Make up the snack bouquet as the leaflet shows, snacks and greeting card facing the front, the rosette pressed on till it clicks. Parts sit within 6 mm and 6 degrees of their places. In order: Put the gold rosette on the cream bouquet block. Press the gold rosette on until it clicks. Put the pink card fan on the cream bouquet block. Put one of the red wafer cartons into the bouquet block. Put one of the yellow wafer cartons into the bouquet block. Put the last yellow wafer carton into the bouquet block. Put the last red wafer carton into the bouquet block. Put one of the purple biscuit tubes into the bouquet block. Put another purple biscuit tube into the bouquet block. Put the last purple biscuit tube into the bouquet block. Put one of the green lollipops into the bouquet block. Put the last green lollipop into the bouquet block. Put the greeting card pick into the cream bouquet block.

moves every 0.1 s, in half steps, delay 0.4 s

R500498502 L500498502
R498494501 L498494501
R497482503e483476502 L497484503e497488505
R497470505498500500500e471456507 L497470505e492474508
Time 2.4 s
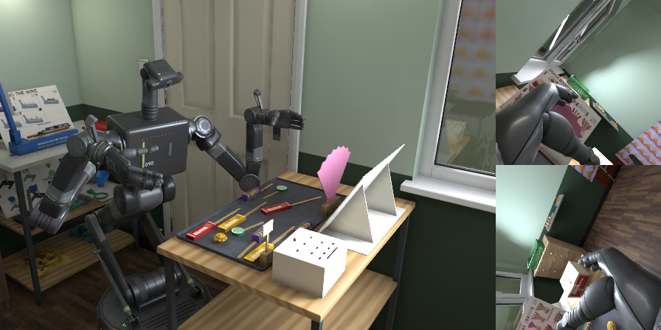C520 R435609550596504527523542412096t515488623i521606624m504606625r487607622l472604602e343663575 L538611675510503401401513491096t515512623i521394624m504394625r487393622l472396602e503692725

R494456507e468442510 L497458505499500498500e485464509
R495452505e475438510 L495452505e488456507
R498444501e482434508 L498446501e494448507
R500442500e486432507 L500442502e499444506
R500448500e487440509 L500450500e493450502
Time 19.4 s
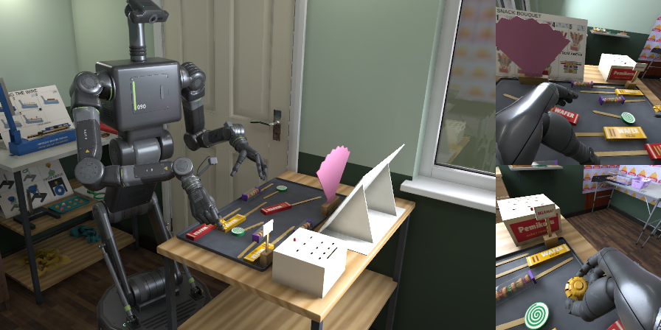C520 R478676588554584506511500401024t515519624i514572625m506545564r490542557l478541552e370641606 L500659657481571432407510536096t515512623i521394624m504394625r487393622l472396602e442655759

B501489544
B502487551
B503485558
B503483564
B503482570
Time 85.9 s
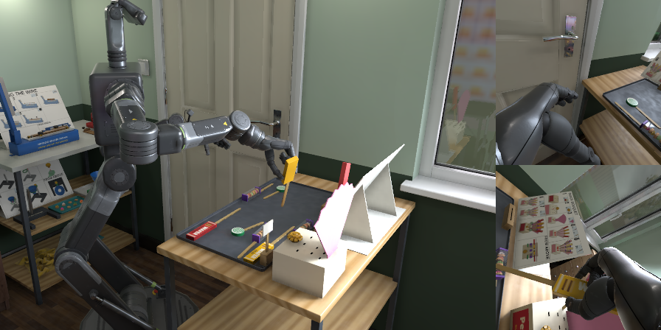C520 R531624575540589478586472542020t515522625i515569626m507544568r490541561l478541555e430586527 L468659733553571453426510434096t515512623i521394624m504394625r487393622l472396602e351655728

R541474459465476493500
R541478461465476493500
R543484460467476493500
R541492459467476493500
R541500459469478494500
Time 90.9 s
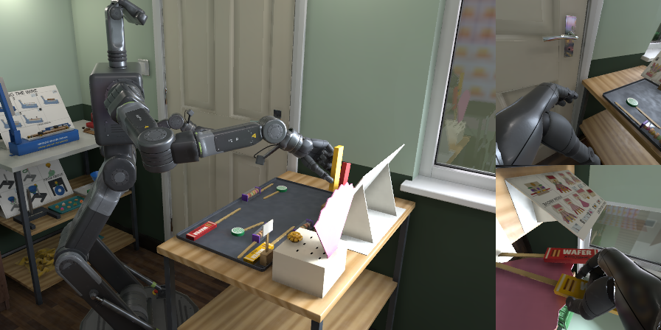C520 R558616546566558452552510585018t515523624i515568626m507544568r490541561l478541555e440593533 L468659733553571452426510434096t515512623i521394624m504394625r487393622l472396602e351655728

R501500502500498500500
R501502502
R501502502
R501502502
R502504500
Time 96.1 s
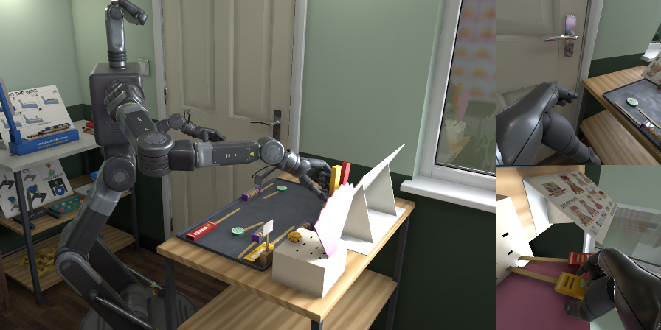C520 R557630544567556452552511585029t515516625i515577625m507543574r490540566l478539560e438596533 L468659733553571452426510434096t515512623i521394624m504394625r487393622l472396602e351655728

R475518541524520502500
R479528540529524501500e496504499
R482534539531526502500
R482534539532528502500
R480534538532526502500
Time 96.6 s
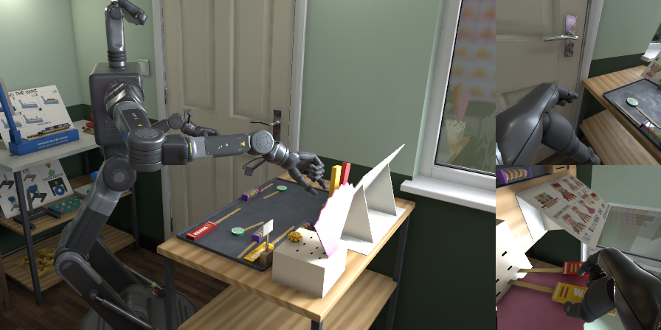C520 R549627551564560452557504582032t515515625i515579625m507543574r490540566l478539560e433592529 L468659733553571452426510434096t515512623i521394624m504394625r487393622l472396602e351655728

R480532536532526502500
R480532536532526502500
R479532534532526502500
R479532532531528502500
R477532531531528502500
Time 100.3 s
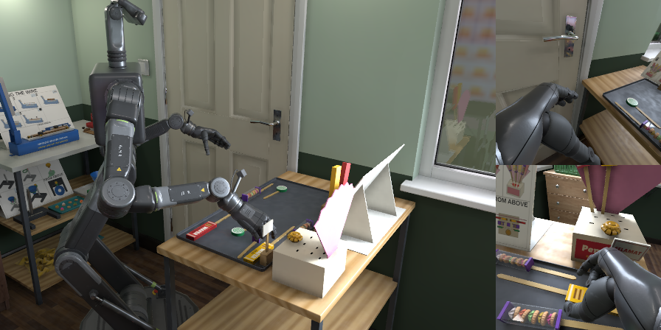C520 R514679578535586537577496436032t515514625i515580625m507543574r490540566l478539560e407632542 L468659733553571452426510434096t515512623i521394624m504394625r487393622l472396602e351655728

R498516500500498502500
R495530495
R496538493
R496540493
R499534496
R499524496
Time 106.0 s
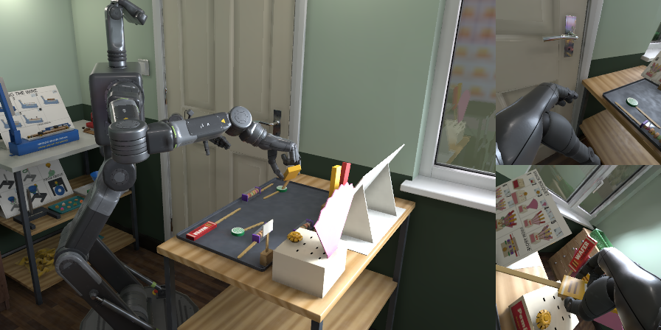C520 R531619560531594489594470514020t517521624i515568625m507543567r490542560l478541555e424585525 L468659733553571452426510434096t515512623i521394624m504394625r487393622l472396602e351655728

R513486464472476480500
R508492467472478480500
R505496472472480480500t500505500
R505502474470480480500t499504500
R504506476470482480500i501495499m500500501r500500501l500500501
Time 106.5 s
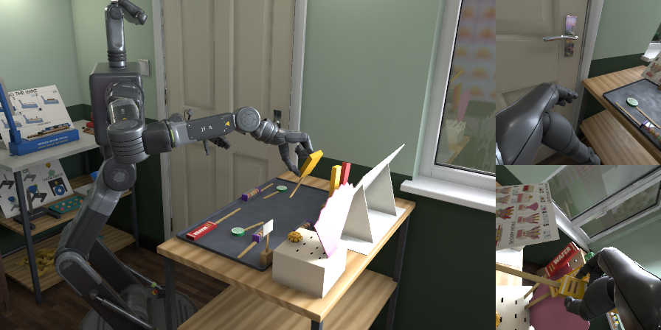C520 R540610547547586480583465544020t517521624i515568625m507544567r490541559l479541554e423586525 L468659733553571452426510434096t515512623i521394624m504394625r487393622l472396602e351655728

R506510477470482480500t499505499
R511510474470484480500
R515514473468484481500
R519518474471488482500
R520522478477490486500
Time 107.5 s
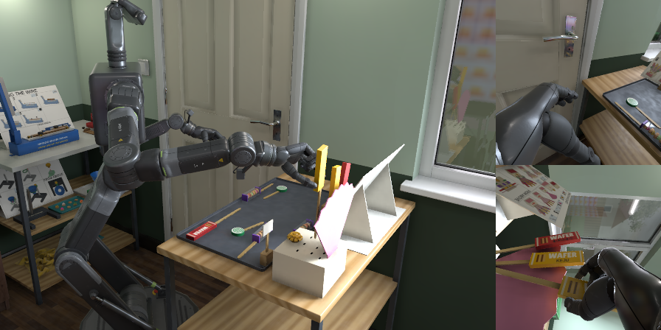C520 R545613531578551464553475581021t517521624i515568625m507544567r490541560l478541554e420604528 L468659733553571453426510434096t515512623i521394624m504394625r487393622l472396602e351655728

hold
hold
hold
hold
R501500504498500500500
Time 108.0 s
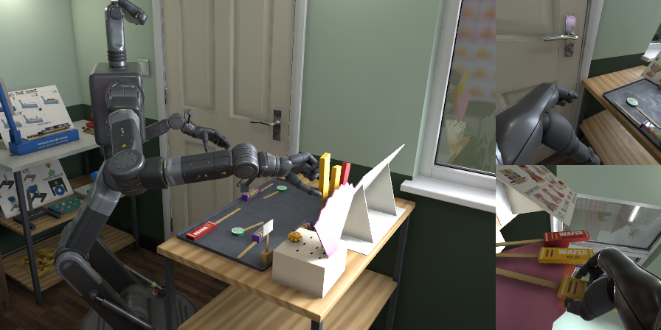C520 R548617530581547464551477583021t517521624i515568625m507544567r490541560l478541554e422608530 L468659733553571452426510434096t515512623i521394624m504394625r487393622l472396602e351655728

R501500504496500499500
R501502504
R501502504496500499500
hold
Rt501505499
R501498502
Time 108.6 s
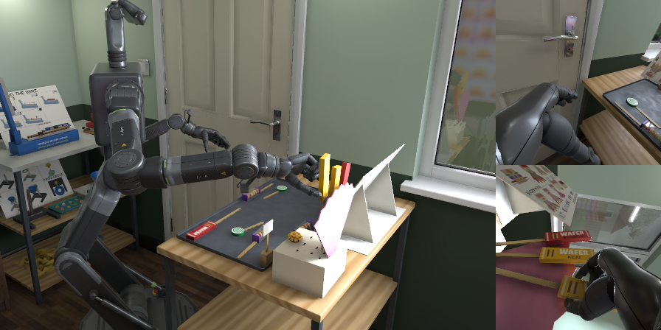C520 R548618530581546463551478583021t517521624i515568625m507544567r490541560l478541554e422608530 L468659733553571452426510434096t515512623i521394624m504394625r487393622l472396602e351655728

hold
hold
hold
R501500502499498498500
hold
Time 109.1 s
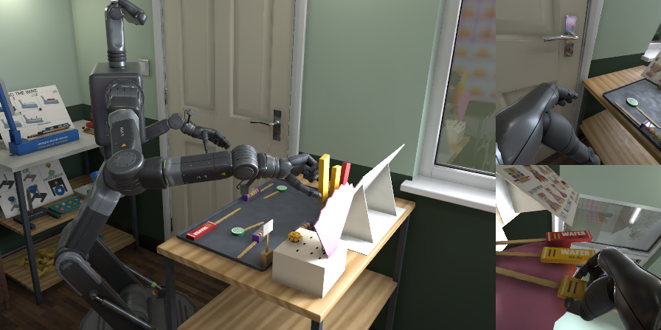C520 R548618530581545462550479584021t517521624i515568625m507544567r490541560l478541554e421608530 L468659733553571453426510434096t515512623i521394624m504394625r487393622l472396602e351655728

hold
hold
R501498502498500501500
hold
R502500500498502501500
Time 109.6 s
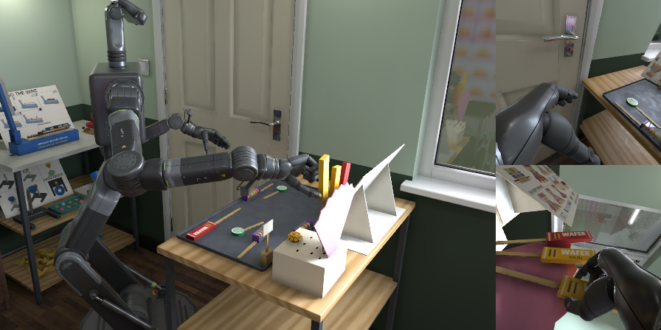C520 R548619530582544463550479584021t517521624i515568625m507544567r490541560l478541554e421609531 L468659733553571452426510434096t515512623i521394624m504394625r487393622l472396602e351655728

R504500501
R503500503
R503502503
R504504501
R504504501
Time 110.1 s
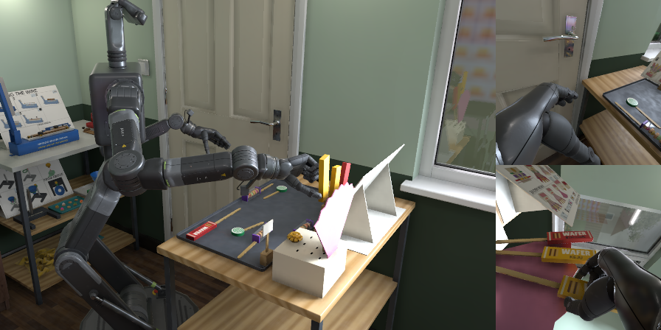C520 R548619530581544462550480584021t517521624i515568625m507544567r490541560l478541554e422608530 L468659733553571452426510434096t515512623i521394624m504394625r487393622l472396602e351655728

R504502501
R501502502
R501504504
R499506504
R499504504
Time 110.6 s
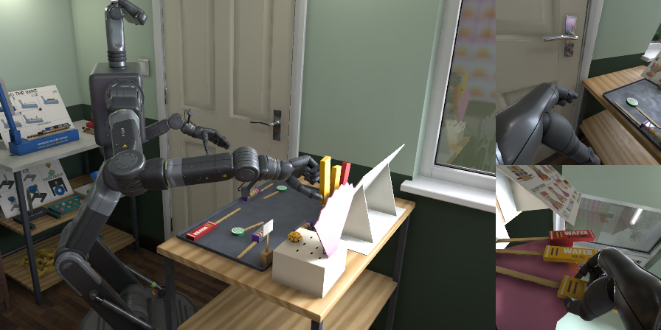C520 R549620529581544462550481584021t517521624i515568625m507544567r490541560l478541554e422609531 L468659733553571452426510434096t515512623i521394624m504394625r487393622l472396602e351655728

hold
hold
hold
R503504505
R503510505500498500500
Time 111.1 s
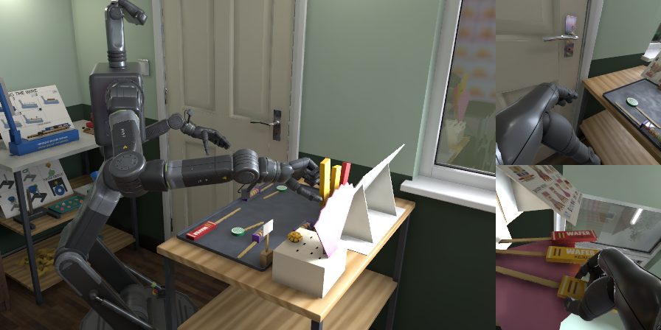C520 R549621529581544462550480584021t517521624i515568625m507544567r490541560l478541554e422610531 L468659733553571452426510434096t515512623i521394624m504394625r487393622l472396602e351655728

R503512505
R501510504
R501506504
Rt499505499
hold
hold
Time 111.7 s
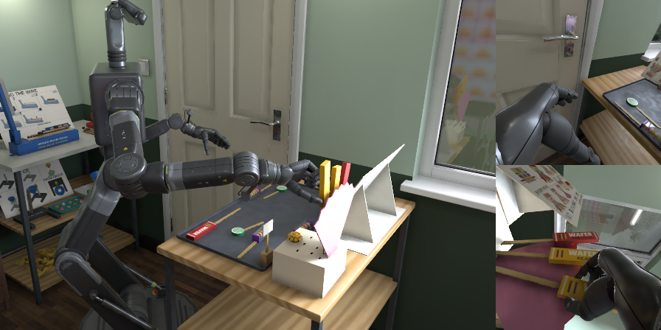C520 R549623530582544462550480585021t517521624i515568625m507544567r490541560l478541554e422611532 L468659733553571453426510434096t515512623i521394624m504394625r487393622l472396602e351655728

R501504502
R501510502
R501520504
R503526505
R503528505
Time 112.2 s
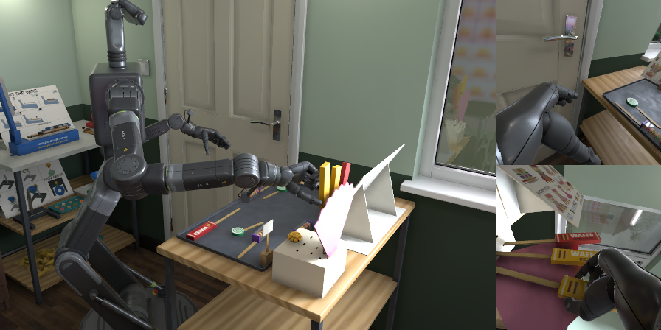C520 R549624530582544462550480585021t517521624i515568625m507544567r490541560l478541554e422612532 L468659733553571452426510434096t515512623i521394624m504394625r487393622l472396602e351655728

R503524505
R503518505
R501510504t499504500i500496500
Rt500501500i500499500
Rt500499500i500501500
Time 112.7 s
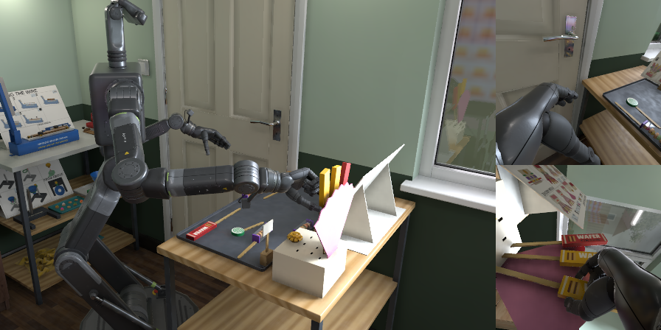C520 R549629530582544462550480585021t517521624i515568625m507544567r490541560l478541554e423616534 L468659733553571453426510434096t515512623i521394624m504394625r487393622l472396602e351655728

Rt500499500
Rt500498500i500502500
Rt500497500i500502500
Rt500495500i500506500m500500501r500500501l500500501
Rt499498500i500506500m500499504r500499503l500499502
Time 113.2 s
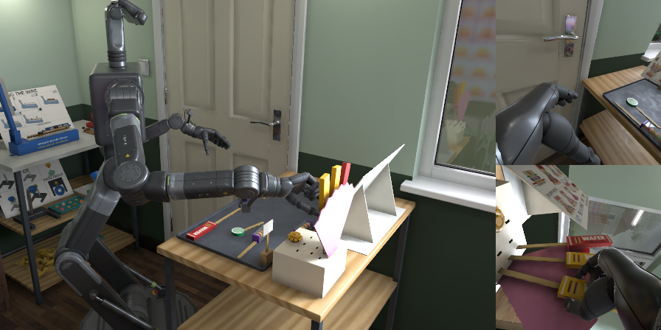C520 R549632531582544462550480585023t517520624i515569626m507544567r490541560l478541554e423618535 L468659733553571452426510434096t515512623i521394624m504394625r487393622l472396602e351655728

Rt499500500m500499505r500498503l501498503
Rt499501500m499500504r500499503l501499503
Rt499501500m499500503
Rr500500502l500500502
hold
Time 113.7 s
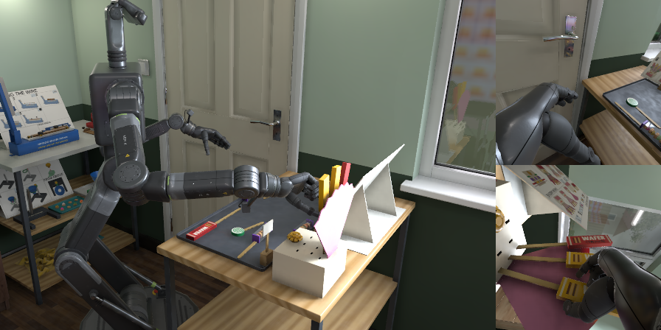C520 R549632531582544462550480585029t516516624i515576626m507544570r490541562l478540556e423618535 L468659733553571452426510434096t515512623i521394624m504394625r487393622l472396602e351655728

hold
R495494505r500500501
R483490510
R469484517501502502500
R457484524505502503500t500498500i500502500e454466472
R449488530512504503500
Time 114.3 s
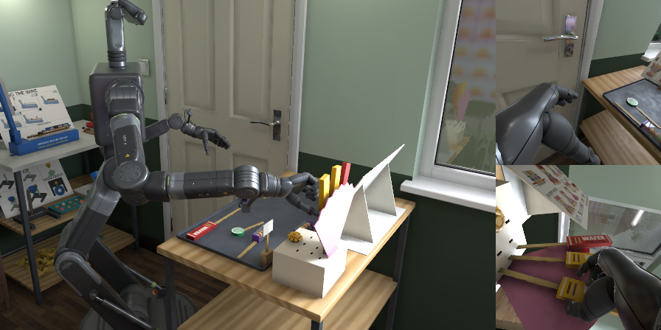C520 R549632531582544462550480585029t515517624i515577626m506543574r490540565l479539559e423618535 L468659733553571452426510434096t515512623i521394624m504394625r487393622l472396602e351655728

R445502536519508505500
R447512538529512509500
R448522540534514511500
R451526539534516511500
R451528539534516513500
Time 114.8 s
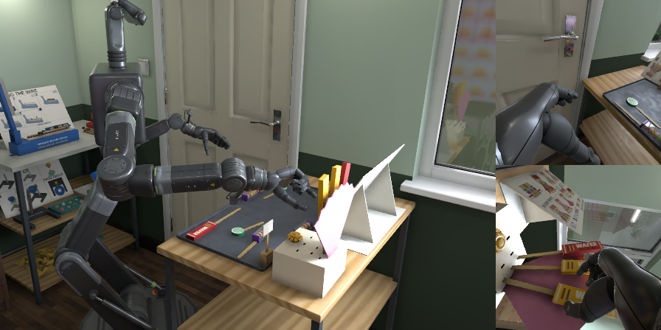C520 R539630536580548463552477582031t515515624i515578626m506543574r490540566l479539559e414612530 L468659733553571452426510434096t515512623i521394624m504394625r487393622l472396602e351655728

R451526539536516513500
R452528541536516513500
R452530543534516511500
R453532546534516511500
R453532546534516513500
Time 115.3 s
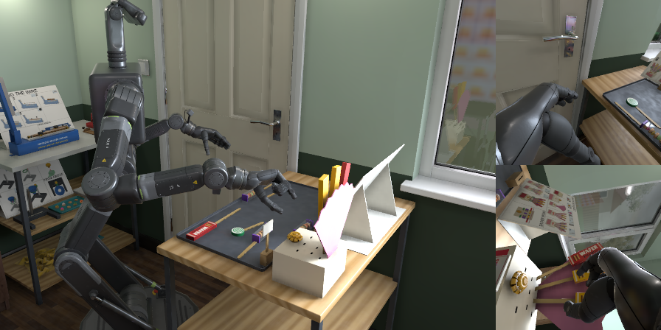C520 R525636546570565470565460565031t515515624i515579626m506543574r490540566l479539559e402623535 L468659733553571452426510434096t515512623i521394624m504394625r487393622l472396602e351655728

R455532546534518513500
R457534547532518512500
R457538547532518512500
R455540546531518514500
R455542546533520515500e467538582
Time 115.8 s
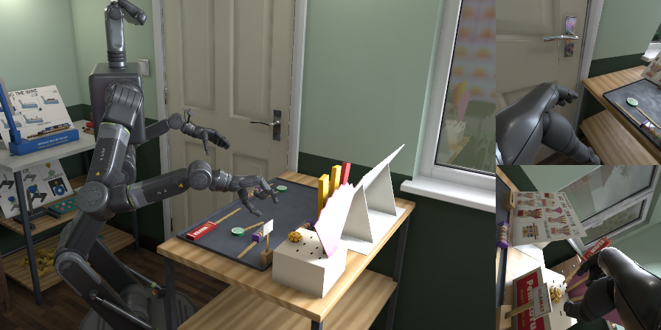C520 R512645557559579483577451541031t515515624i515579626m506543574r490540566l479539559e392638548 L468659733553571452426510434096t515512623i521394624m504394625r487393622l472396602e352655728

R457540547531520514500e466534584
R458540545532520512500e463526579
R456542544532520512500e456512559
R456542544532520512500e449498537
R456538544531520514500e448488524
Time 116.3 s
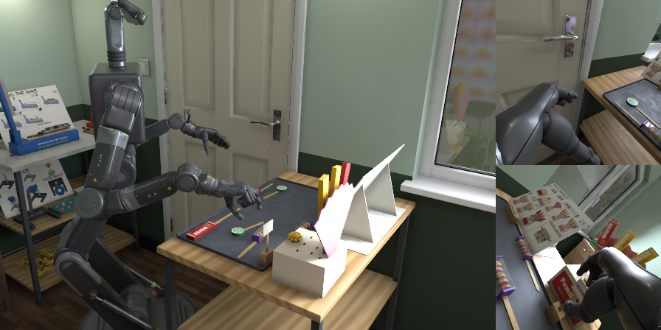C520 R500655569549587498587452512031t515515624i515579626m506543574r490540566l479539559e384649567 L468659733553571453426510434096t515512623i521394624m504394625r487393622l472396602e352655728

R454538544531520514500e446484523
R451536545531520514500e446482523
R451536545531520514500e445482523
R449532547532522512500e445478523
R447528546530522512500e445474523
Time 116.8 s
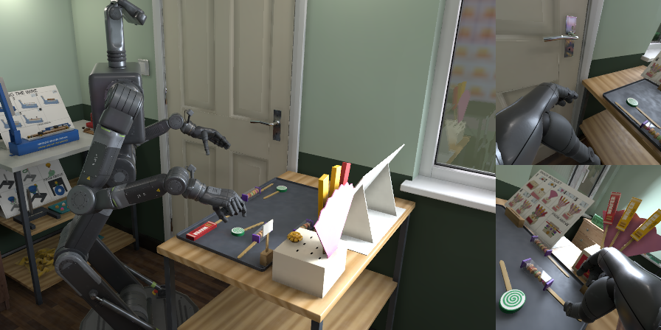C520 R488666581540590515591462484031t515515624i515579626m506543574r490540566l479539559e373652581 L468659733553570452426510433096t515512623i521394624m504394625r487393622l472396602e352655728

R444526548530520514500e445470523
R444524548531520514500e447468522
R447520546530518512500e449466514
R452516541526516511500e455466507
R465510530518512509500e468474504
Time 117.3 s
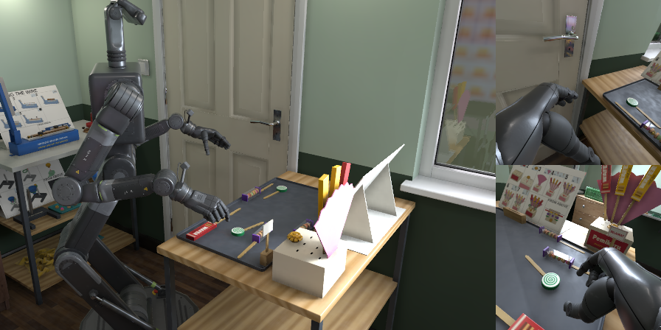C520 R474674593535588533589480458031t515515624i515579626m506543574r490540566l479539559e359647587 L468659734553570452426510434096t515512623i521394624m504394625r487393622l472396602e352655728

R478506521513508505500e479480503
R491502510e487490501
R497500503e494494499
Re499498498
hold
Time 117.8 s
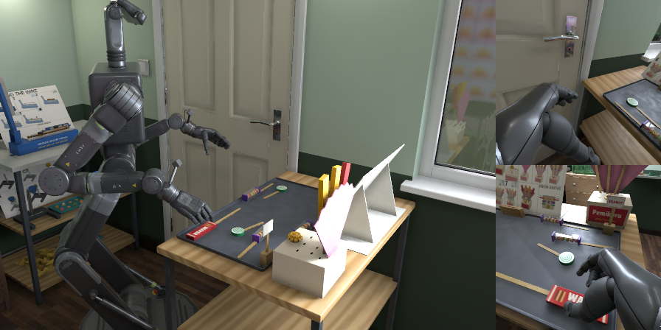C520 R462678604533582547583498444031t515515624i515579626m506543574r490540566l479539559e348639591 L468659734553570452426510434096t515512623i521394624m504394625r487393622l472396602e352655728

hold
hold
hold
R502502499
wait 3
R504506501502502500500e501500496
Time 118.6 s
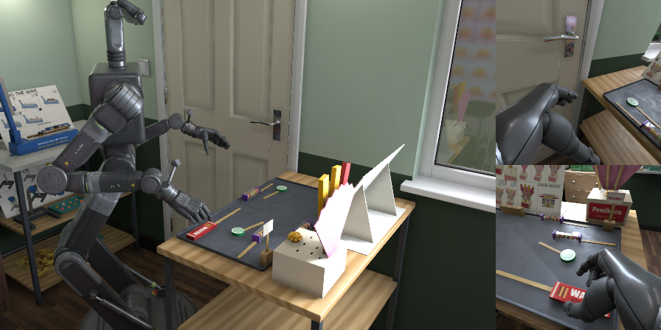C520 R461678605533581548582500443031t515515624i515579626m506543574r490540566l479539559e347638592 L468659734553570452426510434096t515512623i521394624m504394625r487393622l472396602e352655728

R507516504e504502491
R512528509e509506488
R514538512e514508487
R514540512e514508485
R510536511e513506483
R508526508e508504485
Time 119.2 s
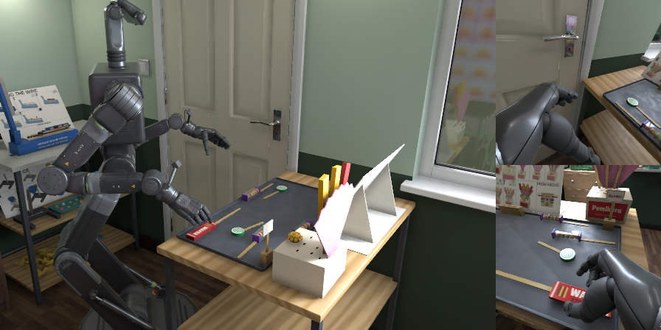C520 R462680605534581548582500442031t515515624i515579626m506543574r490540566l479539559e347638591 L468659734553570452426510434096t515512623i521394624m504394625r487393622l472396602e352655728

R505516505e505502489
R503506503e502500492
Re499498498
hold
Rt500503500i500497500
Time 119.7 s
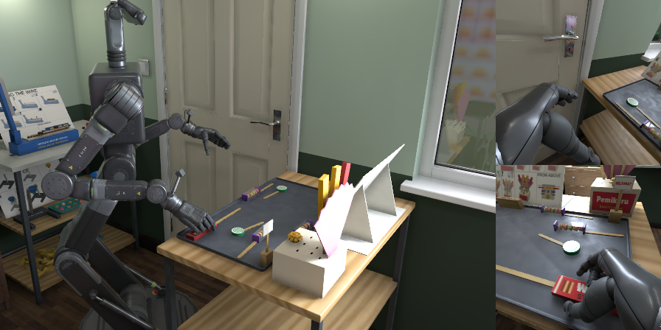C520 R464689608534581548582500442031t515515624i515579626m506543574r490540566l479539559e351641587 L468659734553570452426510434096t515512623i521394624m504394625r487393622l472396602e352655728

Rt500506500i500495500
Ri500494500
Rt499505500i499494500
Rt499504500i499494500
Rt499504500i499494500
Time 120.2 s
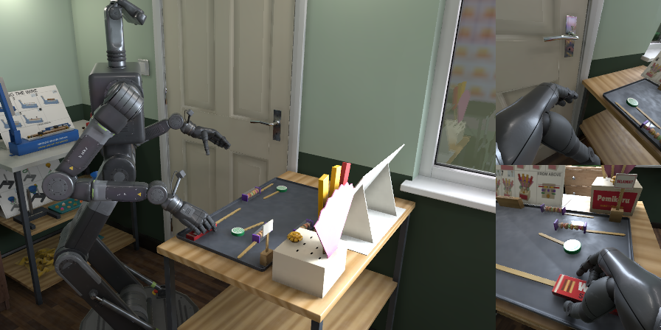C520 R464690608534581548582500442030t516516624i515578626m506543574r490540566l479539559e351641586 L468659734553570452426510434096t515512623i521394624m504394625r487393622l472396602e352655728

Rt500504500i500492500
Rt500501500i500497499
Rt500504499i501493498m500500499r500501499l500500499
Rt500505499m500500497r500500497l500501498
Rl501500497
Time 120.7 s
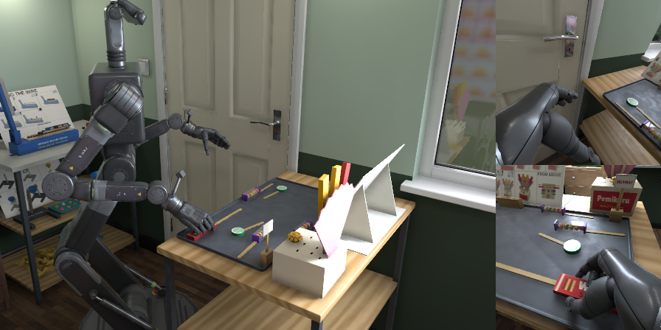C520 R464689608534581548582500442020t515522625i515571626m506543574r490540566l479539559e351641586 L468659734553570452426510434096t515512623i521394624m504394625r487393622l472396602e352655728

R502496500m500500497r500500497l501500497e498496491
R502490500e500494484
R502474500e501492473
R502462500m500500498r499501499l500501499e501490465
R502452500e505486458
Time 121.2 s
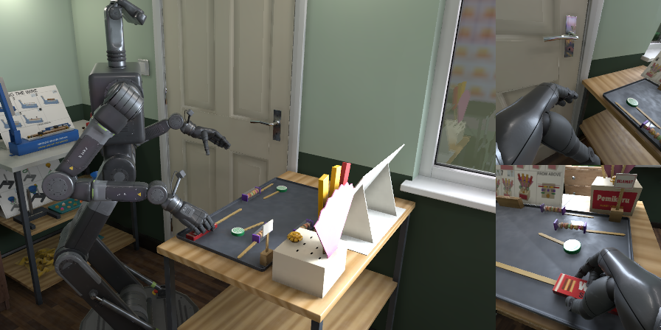C520 R464690608534581548582500442019t516522625i515569625m506543571r490540563l479539557e351641586 L468659734553570452426510434096t515512623i521394624m504394625r487393622l472396602e352655728

R502448500e507486456
R502456499e506490469
R502468500e503494482
R502482500e500496494
Re499496498
